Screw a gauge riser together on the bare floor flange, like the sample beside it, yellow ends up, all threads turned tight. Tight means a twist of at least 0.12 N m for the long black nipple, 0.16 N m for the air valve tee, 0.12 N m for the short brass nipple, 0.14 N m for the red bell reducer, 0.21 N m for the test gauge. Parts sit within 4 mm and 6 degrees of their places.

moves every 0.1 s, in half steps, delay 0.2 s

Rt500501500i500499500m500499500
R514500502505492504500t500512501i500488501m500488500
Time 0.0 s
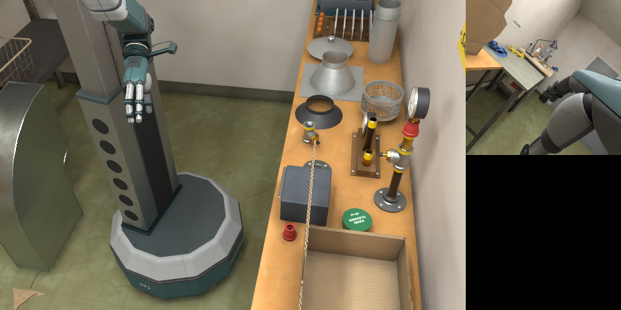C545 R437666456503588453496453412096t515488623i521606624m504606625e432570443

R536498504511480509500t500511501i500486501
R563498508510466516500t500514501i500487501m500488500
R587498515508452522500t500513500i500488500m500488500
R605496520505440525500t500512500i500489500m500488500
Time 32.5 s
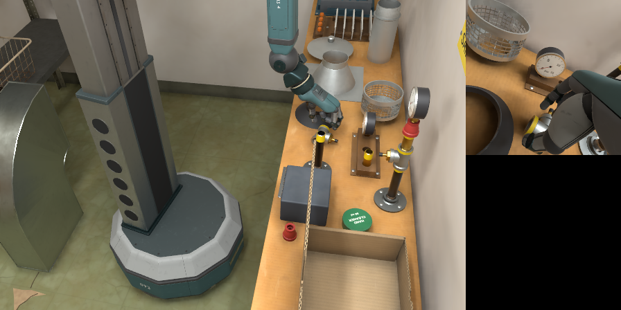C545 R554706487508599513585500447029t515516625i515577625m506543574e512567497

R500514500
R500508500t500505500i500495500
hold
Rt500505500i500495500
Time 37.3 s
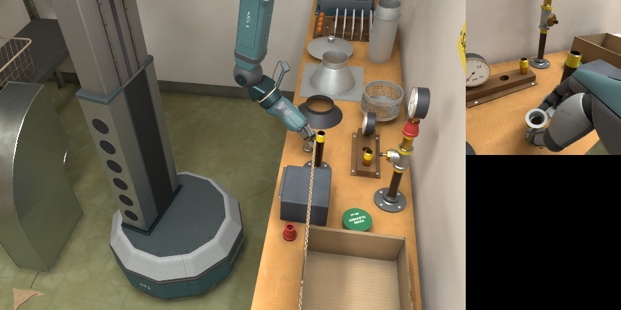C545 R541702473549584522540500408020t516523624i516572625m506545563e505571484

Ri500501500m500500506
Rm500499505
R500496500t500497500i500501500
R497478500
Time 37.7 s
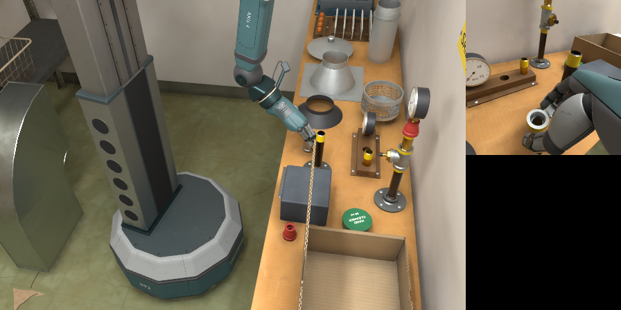C545 R541702473549585522540500408031t516516624i515579625m506544570e505571484

R496458499497496503500
R501448506482474519500
R507448514466448534500t500494500i500506500
R513464522460434542500t500486500i500514500
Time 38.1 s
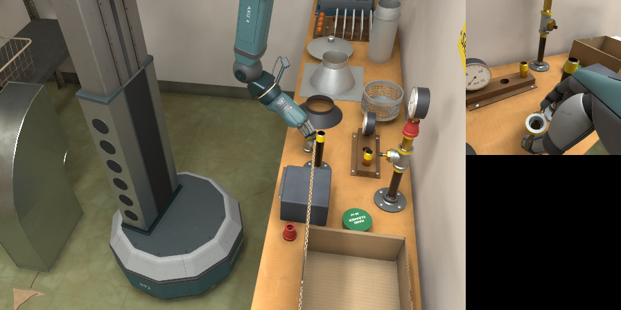C545 R540697473548585521541500409033t516514624i515580625m506543574e505566483

R515484526460430542500
R513494522466440534500
R510498516477454525500
R505500509488476514500
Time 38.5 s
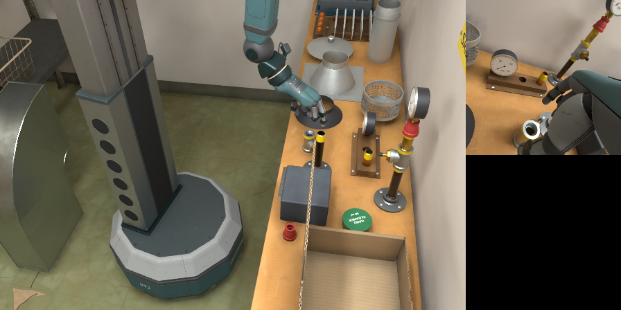C545 R541690476514599509578495437050t515503624i515592625m506543574e508552487

hold
hold
R500500500500500500500
Rt500499500i500502500m500500504
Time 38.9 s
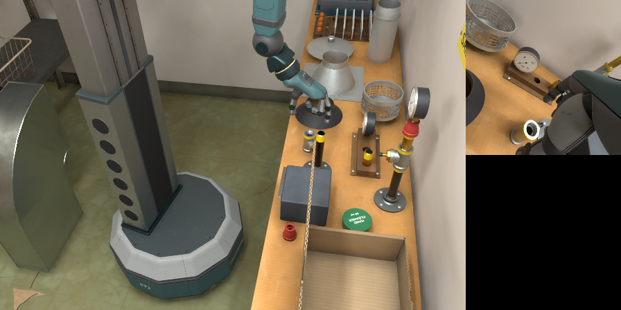C545 R542690478501600500590499456054t516499624i515594625m506543574e509550489

Rt500495500i502506500m499503521
Rt500491500i504508500m498524542
Rt500490499i505507500m498555545
Ri504506499m499553529
Rm500540509
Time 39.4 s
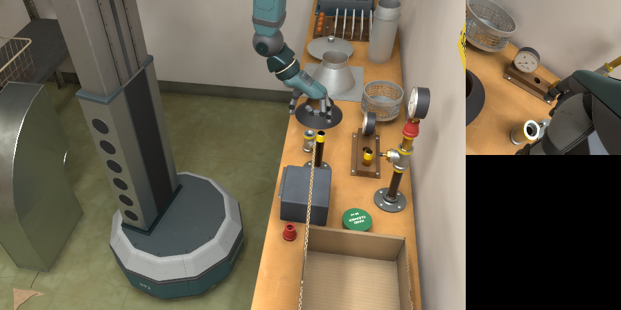C545 R542690478501600499590499456060t515496624i516598625m506543588e509550489

Rm500518500
hold
hold
R495500509487484500500t500510501i500495501m500495499
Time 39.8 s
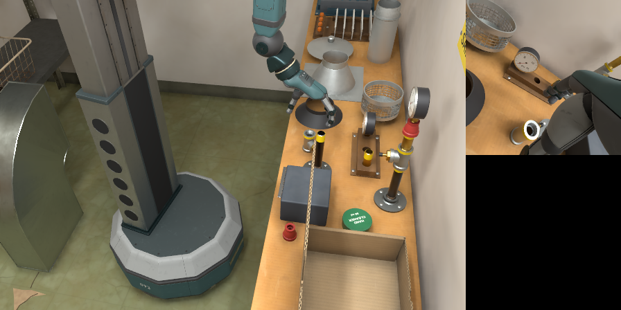C545 R542690478501600499590499456096t515488623i521606624m504603626e509550489

R491498521473466498500t500516501i500488501m500488500
R484498531457450498500t500515501i500486501m500488500
R481502539444436498500t500512500i500489500m500488500
R478506539432430498500t500512500i500489500m500488500
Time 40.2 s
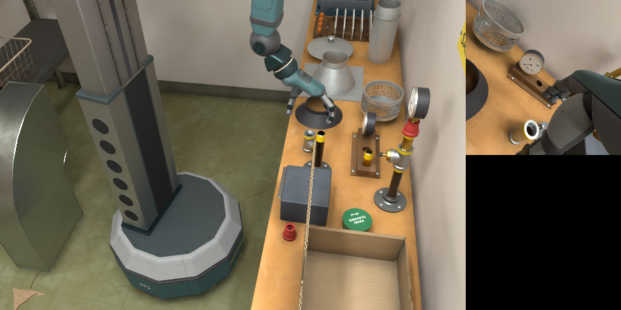C545 R541690479502600493593496464094t515493624i521602625m504603625e510551491

R478512536424428497500t500507500i500489500m500488500
R483524520426440498500t500506500i500496500m500495500
R493534499437456497500i500496500m500495500
R503536484462478499500i500499500m500499500
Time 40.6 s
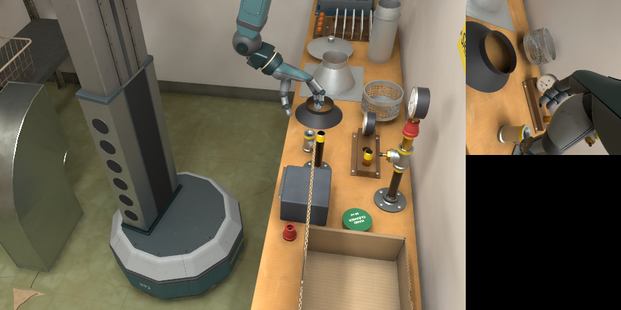C545 R537690486520583449597491523058t516511624i521584626m504585625e513560498

R509530476487496500500t500506500i500495500m500498500
R508516481t500501500i500499500
Rt500505500i500496500m500497500
R500500500t500498500i500500499m500499500
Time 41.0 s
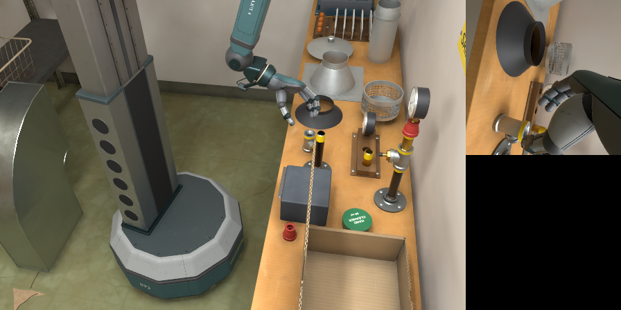C545 R538697482533564431590500543051t515515624i521580626m504581625e511573498

R500500500500500500500m500499500
R500502497i500502500
R503510490500502500500
R508518481500504500500
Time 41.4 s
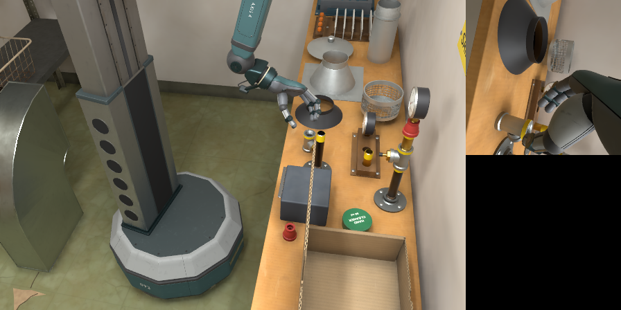C545 R538698482532565431591500542048t515516624i521578625m504579625e511573498

R511522475500506500500
R511522475
R509518479500504500500
R506516484502504501500t500505500i500495500m500495500
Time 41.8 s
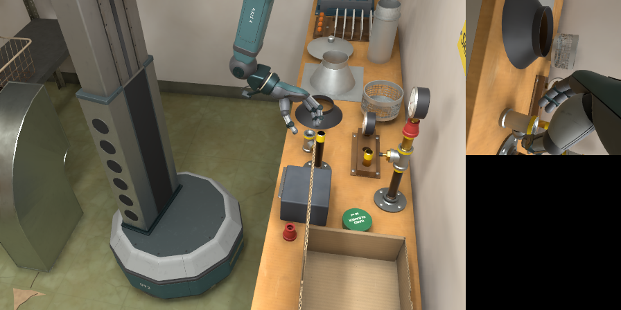C545 R539701478530565430592500540050t515515624i521580625m504579625e510576496

R503510490
R504506493t500505500i500495500m500495500
Rt500504500i500495500m500495500
Rt500504500i500495500m500495500
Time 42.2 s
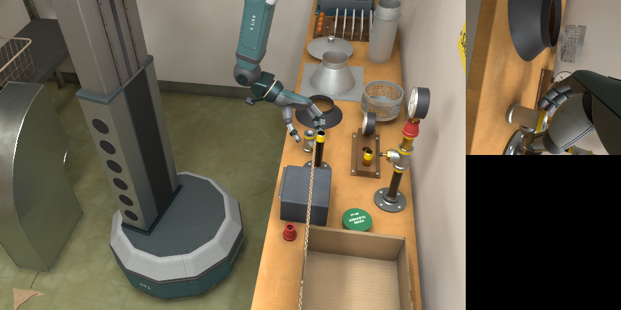C545 R541704474528565429593500537046t515517624i521577625m504577625e508579494

Rt500504500i500495500m500495500
Rt500504500i500495500m500495500
Rt499504500i500495500m500495500
Rt499505500i500495500m500501500
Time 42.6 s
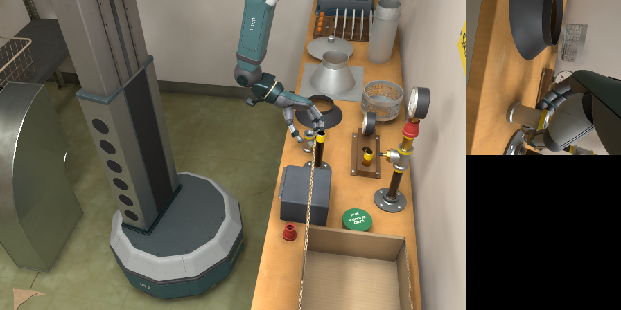C545 R541705474528565429593500537033t516522625i521570625m504570625e508579494

Rt500505500i500495500m500502500
Rt500503499i500498499m500497499
Rt501510497i500493497m500494498
Rt502515496i500490497m500493498
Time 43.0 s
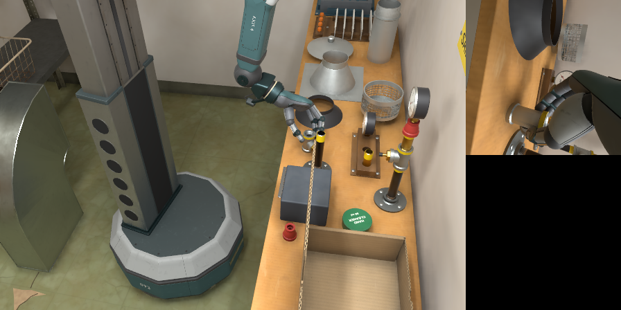C545 R541705474528565429593500537027t515526625i521566626m504569626e508579494

hold
hold
Rt501515496
hold
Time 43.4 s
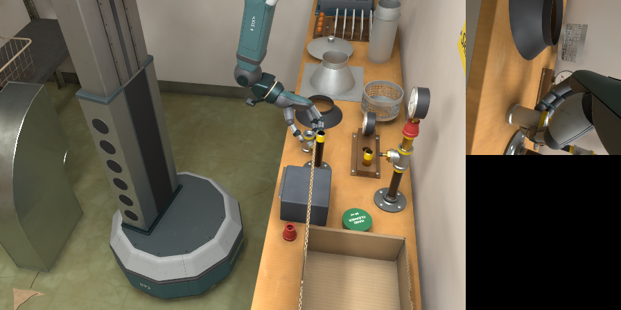C545 R541705474528565429593500537023t515527624i522564625m504567625e508579494

Ri499491497m500494498
Rt501516495
R500496500i499490497
R500476500t501517495
R501452498498500499500
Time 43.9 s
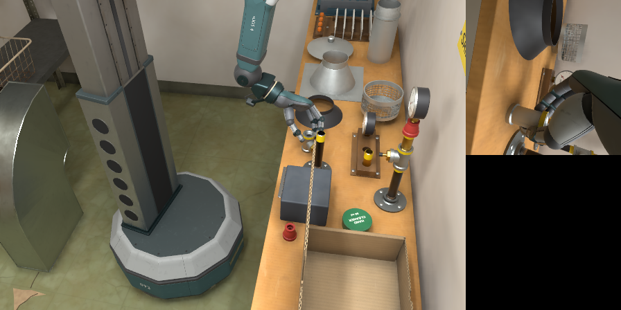C545 R541705474528565429593500537023t516528624i521564625m504566625e508579494

R509426495494496501500i499489497
R518406491490494502500t501518495m501493498
R519394480490496502500t501520494i499487496
R518394466492500501500
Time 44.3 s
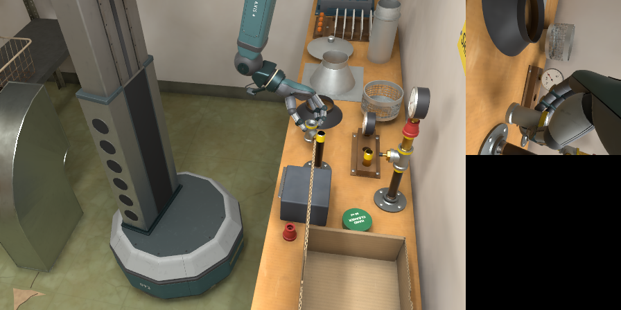C545 R543692473529563428592502539023t516528624i521564625m504567625e510570494

R514406449497508500500t501519494m500492497
R504424436503514500500
R496446427507520498500
R492468425509522495500
